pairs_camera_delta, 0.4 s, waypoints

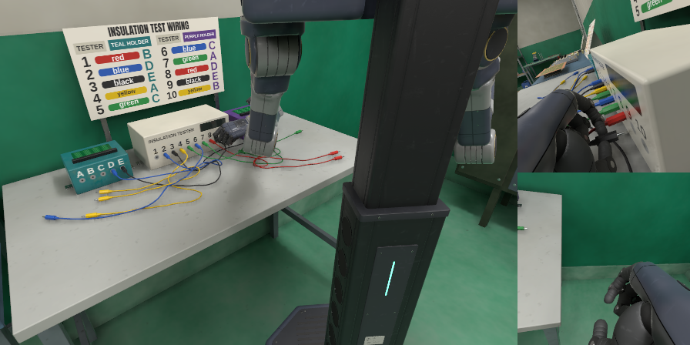R 565 -223 1110, -37 83 41, -14 -49 86, 12, tips 17 28 106, 17 66 108, 6 43 74, -10 40 66, -21 39 59. L -146 -108 1198, -51 69 51, 74 5 67, 1, tips 18 -35 106, 20 -56 108, 6 -46 61, -10 -43 55, -22 -42 50. Base. Camera 532, -3 -87 -50

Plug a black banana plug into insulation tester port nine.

R: position x=+0 y=+0 z=+0 grip=+1 index index_x=+0 index_y=+0 index_z=+0 middle middle_x=+0 middle_y=+0 middle_z=-1 ring ring_x=+0 ring_y=+0 ring_z=+0 little little_x=+0 little_y=+0 little_z=+0 | L: position x=-7 y=-5 z=+10 grip=-1 thumb thumb_x=+2 thumb_y=-10 thumb_z=-5 index index_x=+1 index_y=+10 index_z=-6 middle middle_x=+0 middle_y=+0 middle_z=+1 ring ring_x=+0 ring_y=+0 ring_z=+0 little little_x=+0 little_y=+0 little_z=+1 | base forward=+0 left=+0 turn_left=+0.0
